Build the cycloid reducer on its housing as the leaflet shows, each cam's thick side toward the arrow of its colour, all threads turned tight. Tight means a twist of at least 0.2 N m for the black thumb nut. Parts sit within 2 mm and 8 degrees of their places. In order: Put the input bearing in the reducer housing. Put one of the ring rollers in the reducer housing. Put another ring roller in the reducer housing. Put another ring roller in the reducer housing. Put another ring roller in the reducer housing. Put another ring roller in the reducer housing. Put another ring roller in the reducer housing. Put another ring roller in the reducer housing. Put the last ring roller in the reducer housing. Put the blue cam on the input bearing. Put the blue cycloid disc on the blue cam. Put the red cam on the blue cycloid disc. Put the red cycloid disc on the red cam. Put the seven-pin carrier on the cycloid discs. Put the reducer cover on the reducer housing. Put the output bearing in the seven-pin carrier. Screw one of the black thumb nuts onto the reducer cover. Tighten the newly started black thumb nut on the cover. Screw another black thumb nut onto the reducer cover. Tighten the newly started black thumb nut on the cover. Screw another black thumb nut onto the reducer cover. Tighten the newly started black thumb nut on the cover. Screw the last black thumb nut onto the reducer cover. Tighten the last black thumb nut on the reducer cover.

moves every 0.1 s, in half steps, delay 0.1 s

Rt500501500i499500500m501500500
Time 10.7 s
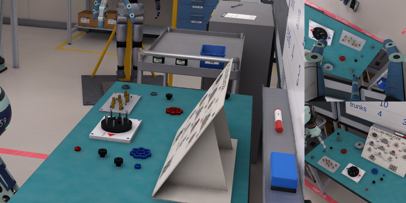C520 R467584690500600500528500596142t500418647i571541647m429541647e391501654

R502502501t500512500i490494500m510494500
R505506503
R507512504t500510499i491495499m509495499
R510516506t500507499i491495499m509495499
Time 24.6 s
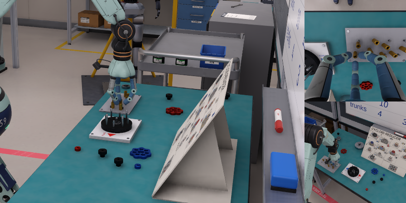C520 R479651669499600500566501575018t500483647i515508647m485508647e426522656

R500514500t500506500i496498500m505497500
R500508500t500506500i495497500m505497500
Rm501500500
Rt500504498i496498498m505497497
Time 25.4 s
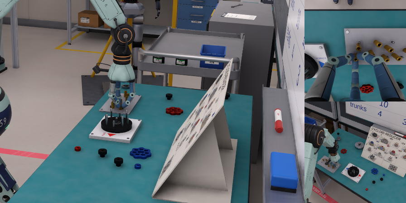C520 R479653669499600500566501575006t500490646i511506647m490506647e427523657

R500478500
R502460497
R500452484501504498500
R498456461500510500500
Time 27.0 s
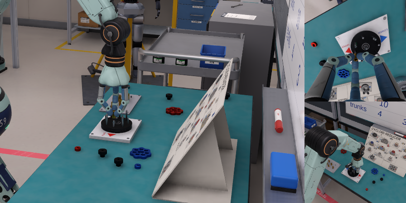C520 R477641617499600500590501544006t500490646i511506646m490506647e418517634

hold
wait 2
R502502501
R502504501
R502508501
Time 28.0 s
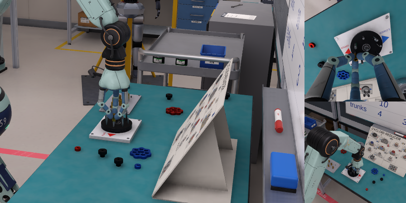C520 R477643618499600500590501544006t500490646i511506646m490506647e419518634

R500510500t500506497i489496494m511495494
R500510500
R500510500
R500512500t500503498i495498497m506497497
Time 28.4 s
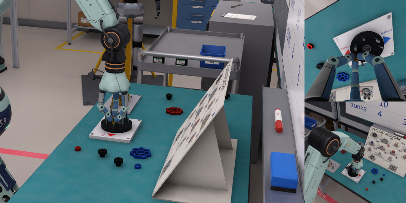C520 R477646618499600500590501544007t500490646i511507646m490506647e421519634

R500512500t500501500i500500501m501500500
R500508500t500498500i502501500m498501500
Rt500496500i503502500m496502500
hold
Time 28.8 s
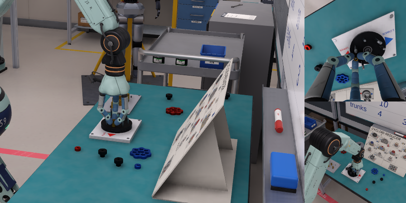C520 R477648617499600500590501544010t500488647i512507647m489506647e422521633

Rt500497500
Rt500498500
R500488500
R500468500501500498500
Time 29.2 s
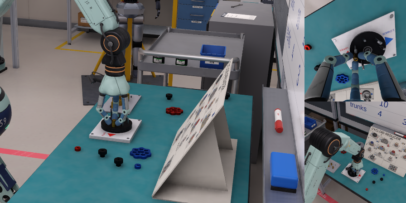C520 R477648618499600500590501544016t500485647i514509647m486508647e422521633

R499456506
R499456518
R497468547500498500500t500498500i501500500m499501500
R494484583500494500500
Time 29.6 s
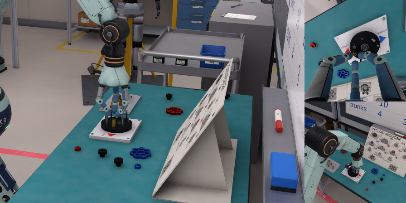C520 R477640619500600500590500544017t500484647i515509647m486508647e417516635

R491498611502490501500
R489508627502486501500
R489512631500482500500
R489514631500482500500
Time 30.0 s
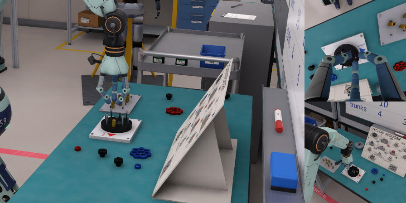C520 R475639642500600500586500551019t500482647i515509647m485509647e415513644

R489516619503482499500
R492520598503482499500
R494526569502486501500
R498528538502490501500
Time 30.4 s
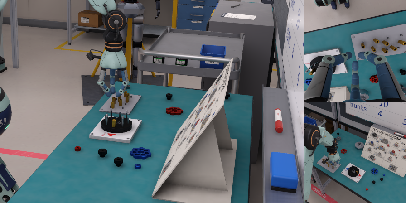C520 R473642667501600499578500562019t500482647i515509647m485509647e417515655

R500522516
R500510504
hold
hold
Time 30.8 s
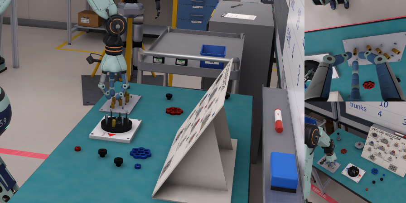C520 R473647673500600500576500565019t500482647i515509647m485509647e420517657

hold
hold
R498510499
R498518499
R500524500
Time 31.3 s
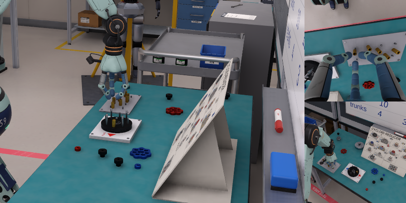C520 R472647672500600500576500565019t500482647i515509647m485509647e420517657

R500524500t500505500i496498500m505497500
R501520498
R500516500t500505500i495498500m505497500
R500510500t500505500i495497500m506497499
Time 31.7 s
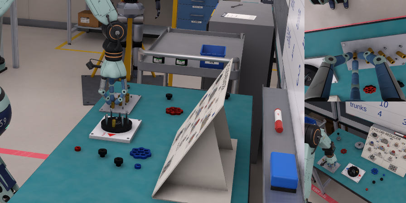C520 R472653672500600500576500565011t500486647i512507647m488507647e423520658

Rt500503500i495497500m501499499
Rt500503498i496498498m505497497
Rt500506496i491495494m510494494
Rt500508495i490494493m512493493
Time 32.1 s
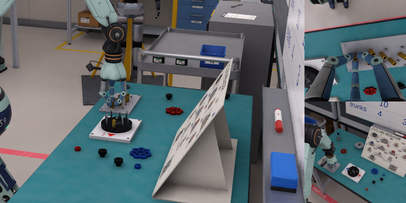C520 R472653672500600500576500565008t500488647i511506648m489506647e424520658

Rt500507496m511494494
R500496500i491495495
R500482500
R501466494500498500500
